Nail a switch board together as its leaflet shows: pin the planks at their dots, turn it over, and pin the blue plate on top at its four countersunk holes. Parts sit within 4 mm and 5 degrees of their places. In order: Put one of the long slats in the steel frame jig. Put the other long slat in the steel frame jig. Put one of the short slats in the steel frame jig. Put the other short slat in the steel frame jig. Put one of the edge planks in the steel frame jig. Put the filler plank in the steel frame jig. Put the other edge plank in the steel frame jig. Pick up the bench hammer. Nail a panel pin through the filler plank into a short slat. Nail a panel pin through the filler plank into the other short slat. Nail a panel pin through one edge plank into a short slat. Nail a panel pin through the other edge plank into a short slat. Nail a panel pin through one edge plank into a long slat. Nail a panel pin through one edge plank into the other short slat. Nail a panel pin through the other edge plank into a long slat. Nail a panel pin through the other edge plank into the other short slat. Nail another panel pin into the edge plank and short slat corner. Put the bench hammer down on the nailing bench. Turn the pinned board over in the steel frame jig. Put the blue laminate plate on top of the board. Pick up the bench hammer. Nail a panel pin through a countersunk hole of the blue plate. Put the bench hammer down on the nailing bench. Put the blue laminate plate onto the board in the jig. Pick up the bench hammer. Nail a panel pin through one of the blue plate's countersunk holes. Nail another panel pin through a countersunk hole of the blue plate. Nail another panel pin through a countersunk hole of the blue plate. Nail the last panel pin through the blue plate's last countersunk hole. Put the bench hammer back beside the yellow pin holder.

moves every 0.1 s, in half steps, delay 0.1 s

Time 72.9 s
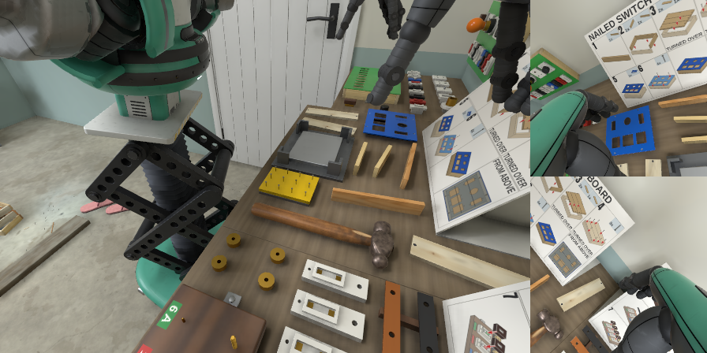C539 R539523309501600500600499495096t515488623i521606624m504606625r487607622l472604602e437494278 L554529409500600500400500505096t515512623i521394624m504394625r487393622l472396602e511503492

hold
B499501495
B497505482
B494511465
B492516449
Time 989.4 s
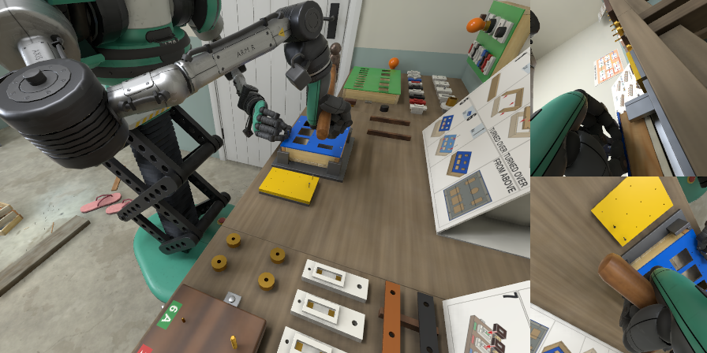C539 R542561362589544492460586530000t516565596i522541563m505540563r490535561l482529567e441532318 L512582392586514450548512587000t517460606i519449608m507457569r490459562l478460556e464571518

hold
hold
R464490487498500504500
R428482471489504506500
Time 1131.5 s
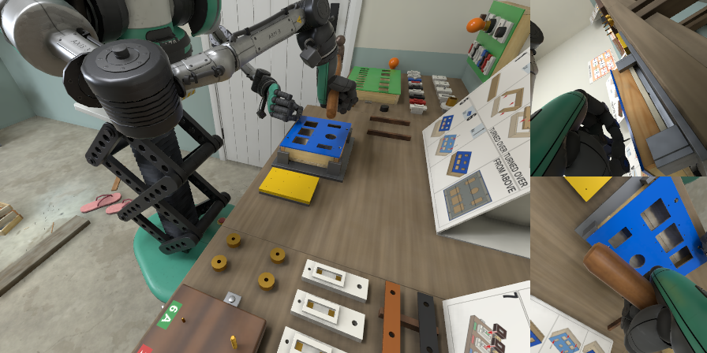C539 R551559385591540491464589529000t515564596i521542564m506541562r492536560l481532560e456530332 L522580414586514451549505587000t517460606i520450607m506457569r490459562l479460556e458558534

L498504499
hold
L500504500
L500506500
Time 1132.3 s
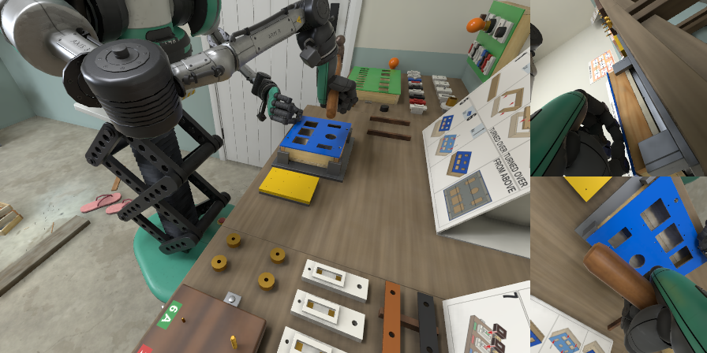C539 R551559385591540491464589529000t515564596i521542564m506541562r492536560l481532560e456530332 L522582414586514451549506587000t517461606i520449608m506457569r490459562l479460556e457560533

R498498499
L500504500
hold
hold
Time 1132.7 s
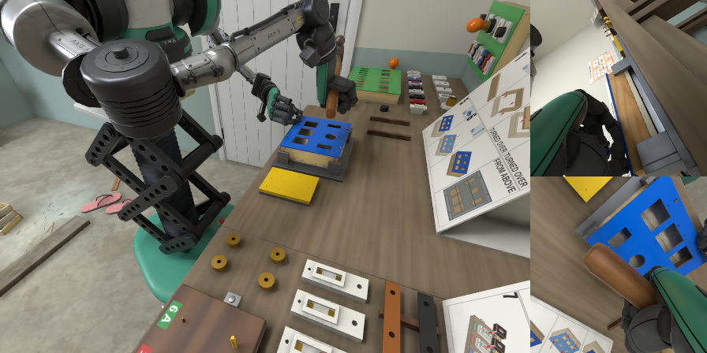C539 R551559385591540491464589529000t515564596i521542564m506541562r492536560l481532560e456530332 L522582414586514451549506587000t517461606i520449608m506457569r490459562l479460556e456560533

R461494494505512502500
R421492487503526503500
R385492483502536505500
R374492478502542505500
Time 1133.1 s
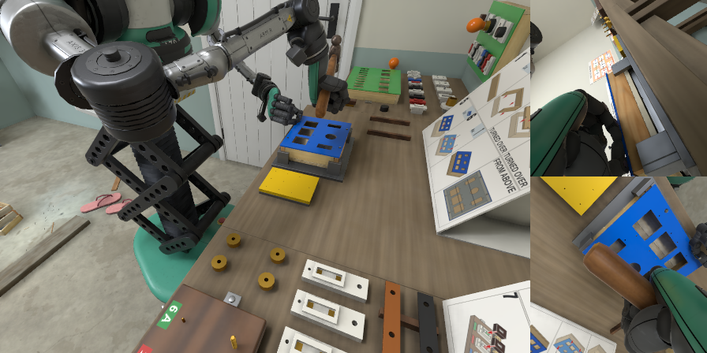C539 R543559383590541483465588532000t515564596i521542564m506541562r492536560l481532560e454530329 L522582414586514451549506587000t517461606i520449608m506457569r490459562l479460556e457560533

R371492476502544505500
R376492479502544505500
R392492481500538504500
R415492485500532504500
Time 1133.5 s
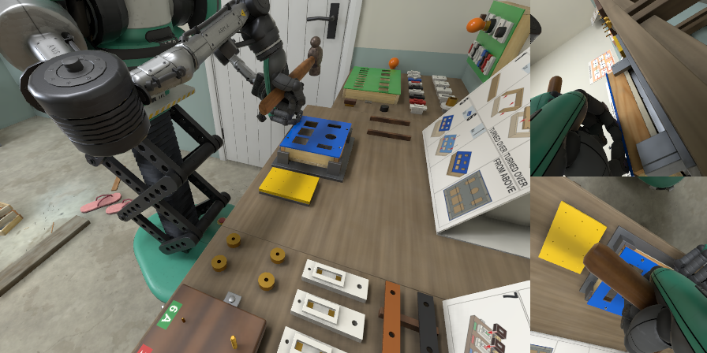C539 R518558378580543458473588539000t515564596i521542564m506541562r492536560l481532560e447531322 L522582414586514451549506587000t517461606i520449608m506457569r490459562l479460556e457560533

R450496489503520503500
R480514496500510504500
R492608488478502525500
R490674483462500542500
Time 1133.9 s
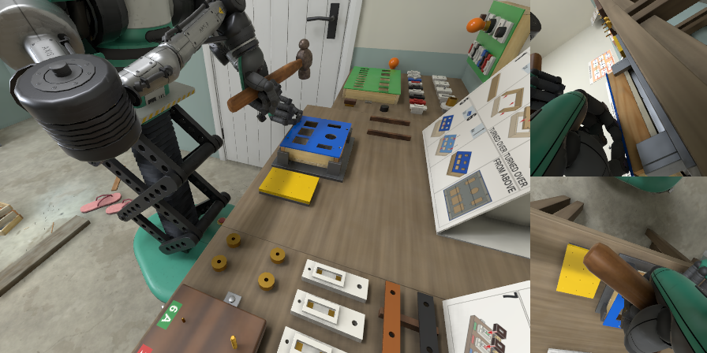C539 R506558375572544446477588541000t515564596i521542564m506541562r492536560l481532560e445532321 L522582414586514451549506587000t517461606i520449608m506457569r490459562l479460556e457560533

R494554493492500514500i499500500m499500502r498502498
R506374516533500471500m499499502r497503498 L499504502
R505358513534500467500i498500500m499498502r496504499
R508448508516496488500i499500499m500496501r496503498
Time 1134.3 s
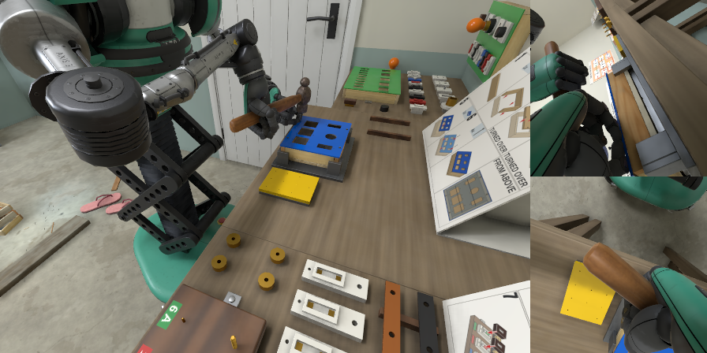C539 R506567374568545443470589535000t515564595i520542564m505541563r491536561l481532560e446534323 L522582414586514451549506587000t517460606i520449608m506457569r490459562l479460556e456560533

R549510508504484500500r497502496
R599504517508468497500i501500499m501495500r499502494
R627494523512458492500
R631492525513456490500 L500504500
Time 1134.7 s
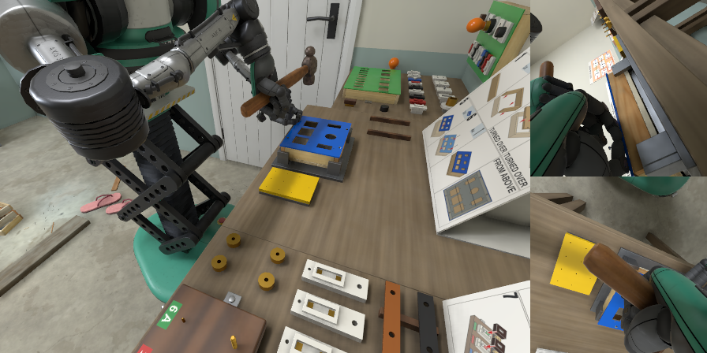C539 R515561377576545453471588537000t515564595i520542564m505541563r488537562l480532560e448532323 L522582414586514451549506587000t517460606i520449608m506457569r490459562l479460556e456560533

R627494523513456490500
R618494521514460493500
R593494517513466495500
R567494512511476496500
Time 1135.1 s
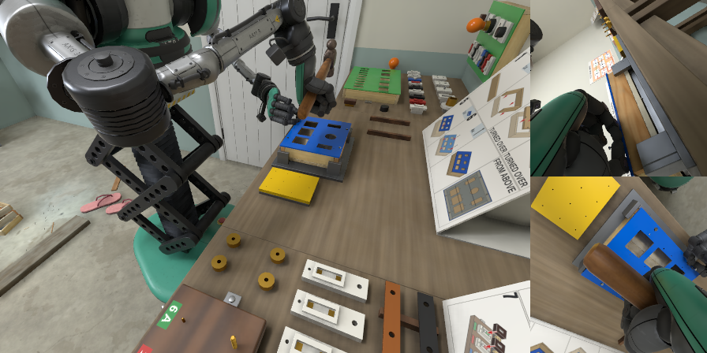C539 R541560382588544479464587533000t515564595i520542564m505541563r489537561l480532560e454531329 L522582414586514451549506587000t517460606i520449608m506457569r490459562l479460556e456560533

R536494507509486495500
hold
hold
hold
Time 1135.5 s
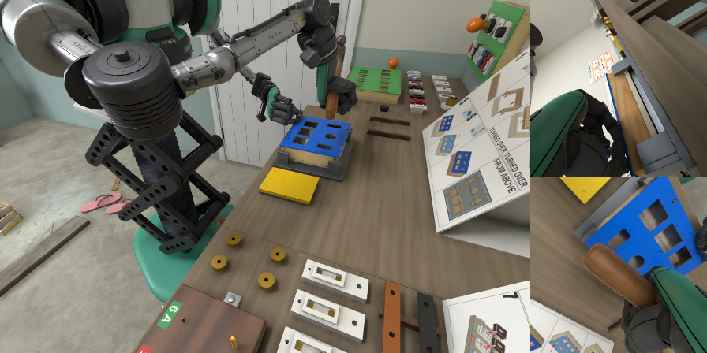C539 R550560385590542490463588531000t515564595i520542564m505541563r489537561l480532560e456531332 L522582414586514451549506587000t517460606i520449608m506457569r490459562l479460556e456560533

R461494494504512502500e486492481
R421490487503524503500e473492466
R387486483501534503500e465496461
R374488480503540503500e464504467
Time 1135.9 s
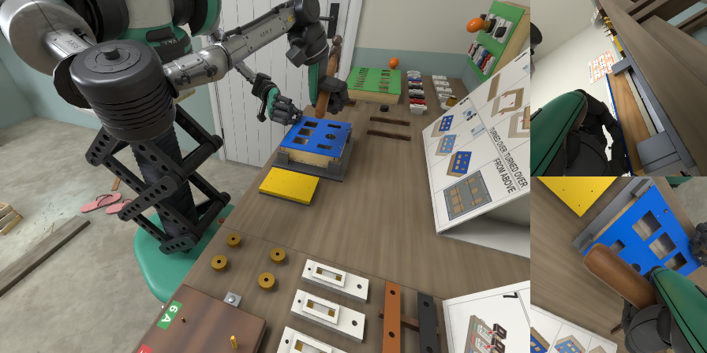C539 R543559383589542483465588533000t515564595i520542564m505541563r489537561l480532560e453530328 L522582414586514451549506587000t517460606i520449608m506457569r490459562l479460556e456560533

R370488478502544505500
R374486478500544504500
R392488481501538503500
R417490485501530503500
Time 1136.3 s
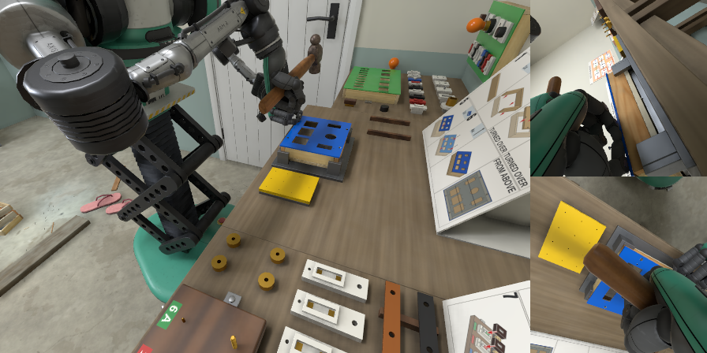C539 R517557378580543458474588539000t515564595i520542564m505541563r489537561l480532560e447530322 L522582414586514451549506587000t517460606i520449608m506457569r490459562l479460556e456560533

R451494492504520502500
R480516496499510506500
R490618487475502528500
R490692478458500545500
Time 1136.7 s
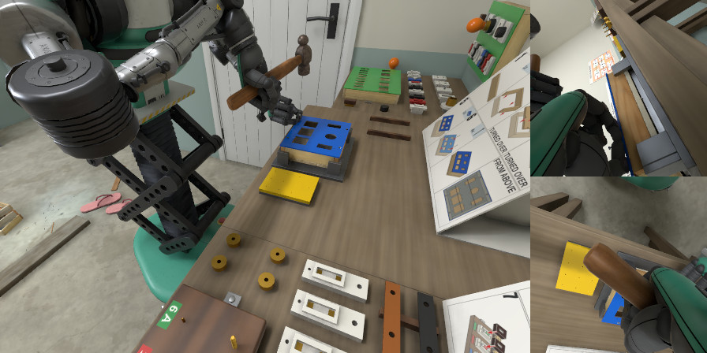C539 R506557376573543447478588541000t515564595i520542564m505541563r489537561l480532560e445531321 L522582414586514451549506587000t517460606i520449608m506457569r490459562l479460556e456560533

R494560493489500515500
R506366516535500470500m500499502r502502496
R504348517537500466500m500499501r503503495
R508446508517498486500m501498502r503502494
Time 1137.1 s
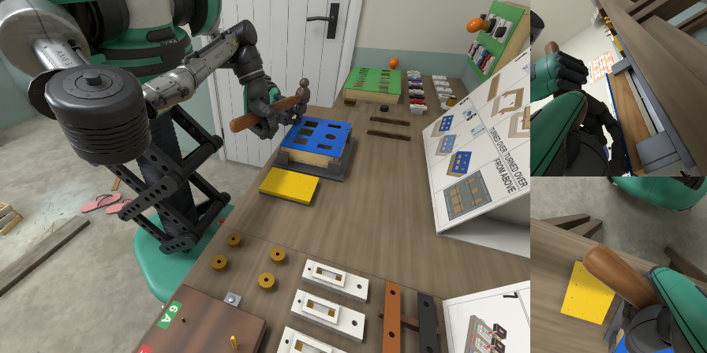C539 R505566374569545443470589534000t515564595i520542564m505541563r489537561l480532560e447534323 L522582414586514451549506587000t517460606i520449608m506457569r490459562l479460556e456560533

R550514506504484500500m501496501r503502493
R600508515506468496500r501501492
R627496523511458494500i501499499m501495500r499501492
R630492526514454493500
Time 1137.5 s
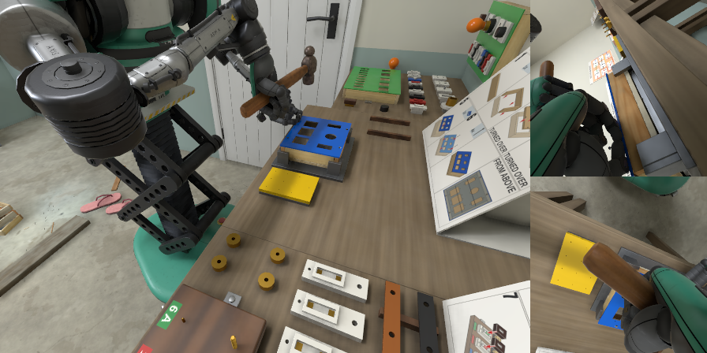C539 R515561377577544453472588537000t515564595i520542564m505541563r492537561l481532560e447531323 L522582414586514451549506587000t517460606i520449608m506457569r490459562l479460556e456560533

R627492523514456493500
R618492521512460492500
R595492517512466492500
R566492514511474494500
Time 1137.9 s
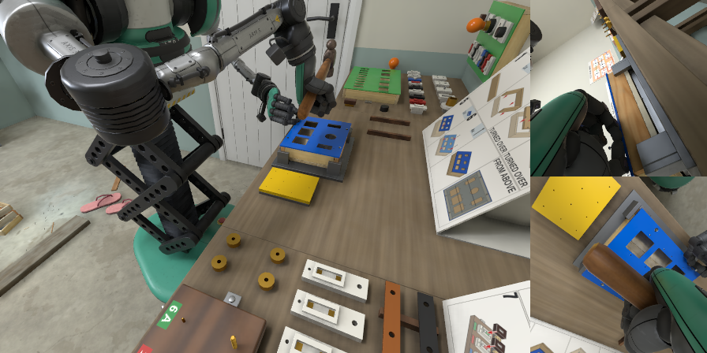C539 R541560382588543479464588532000t515564596i521542564m506541562r491536561l481532560e454530329 L522582414586514451549506587000t517460606i520449608m506457569r490459562l479460556e456560533

R534492506
R512494503
hold
hold
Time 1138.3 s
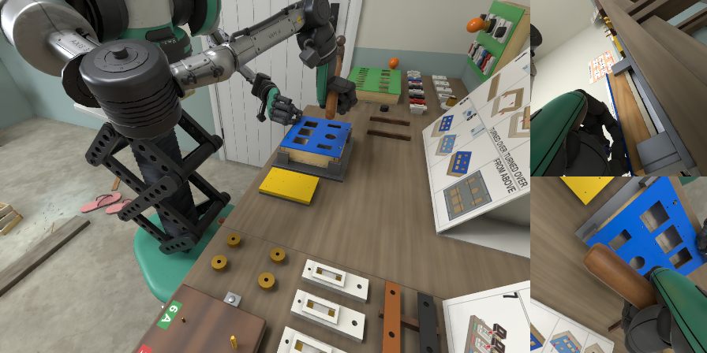C539 R550559384590542490463588530000t515564596i521542564m506541562r491536561l481532560e456530331 L522582414586514451549506587000t517460606i520449608m506457569r490459562l479460556e456560533

R465494496501510503500
R428488490495522507500
R395484485489532510500
R384482480486540511500
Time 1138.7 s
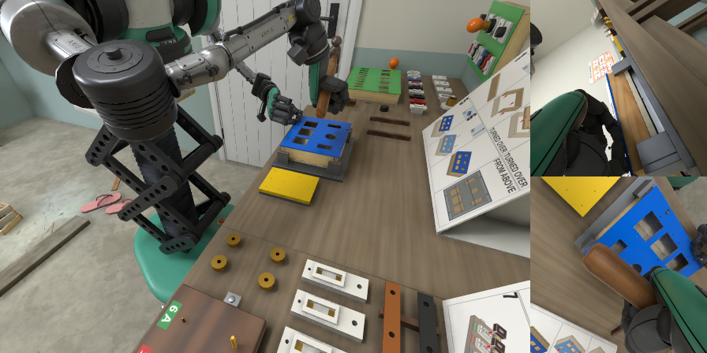C539 R544559383589542483464588530000t515564596i521542564m506541562r491536561l481532560e454530329 L522582414586514451549506587000t517460606i520449608m506457569r490459562l479460556e456560533

R380482480486542511500
R384482480486540511500e497480492
R401484483489536510500e501466494
R421488485492530508500e501456494
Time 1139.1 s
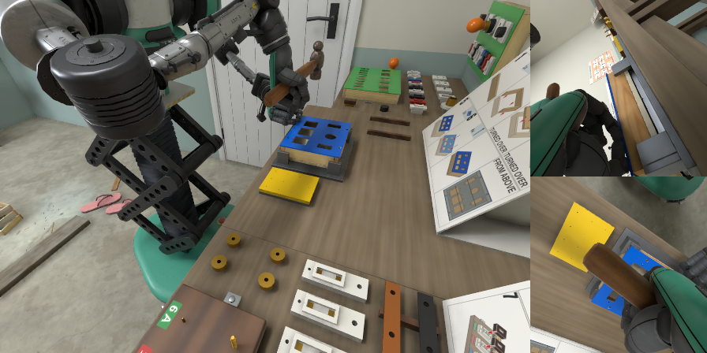C539 R520556379578544456465589528000t515564596i521542564m506541562r491536561l481532560e452527326 L522582414586514451549506587000t517460606i520449608m506457569r490459562l479460556e456560533

R454492491498518504500e501466498
R481512494e495486496
R486592487e481524489
R478672480
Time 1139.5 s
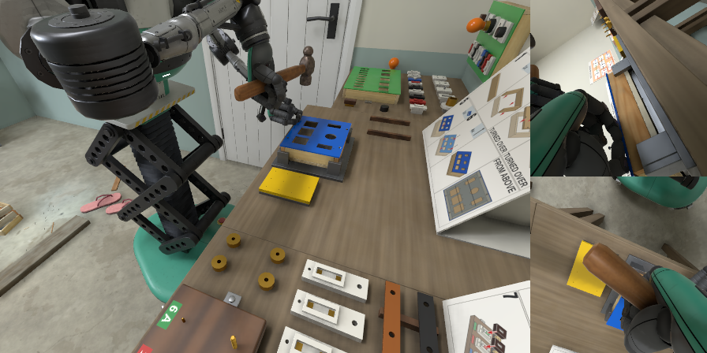C539 R509556376570544443466590527000t515564596i521542564m506541562r491536561l481532560e452521325 L522582414586514451549506587000t517460606i520449608m506457569r490459562l479460556e456560533

R485588489
R510404511504500500500
R518344519i499501500m500499502r498503498e530428517
R511418514r497503498e516450509
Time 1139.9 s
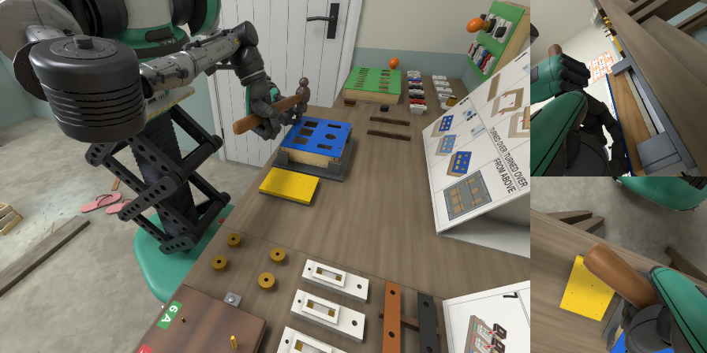C539 R507567374569544443466590528000t515564596i521542564m506541562r491536560l481532560e450524324 L522582414586514451549505587000t517461606i520449608m506457569r490459562l479460556e456560533

R533496505510490498500i499501500m500498502e499474497
R578510510517474492500i499501499m500496502r497502496e497488497
R612502518523462486500i500500499m500496501r498502494e499510502
R623504523525458487500m501495500r499501493e502528505
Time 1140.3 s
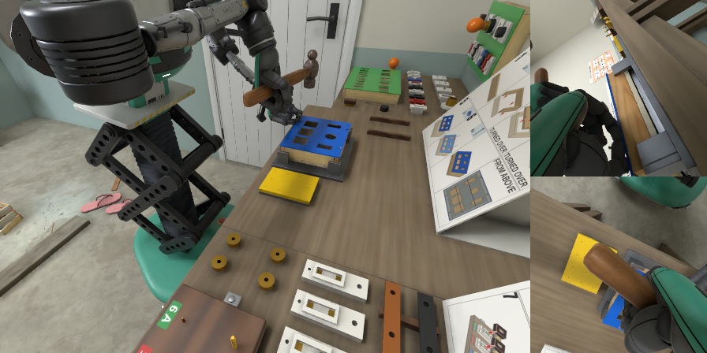C539 R516558377574545450465589528000t515564595i520542564m505541563r489537562l480532560e453516325 L522582414586514451549506587000t517460606i520449608m506457569r490459562l479460556e456560533

R621502522525458487500
R614502519523460486500i501500500m500499501r501501497
R593502517521468487500r502503496
R569500513517474490500i501499500m501498502r503503495
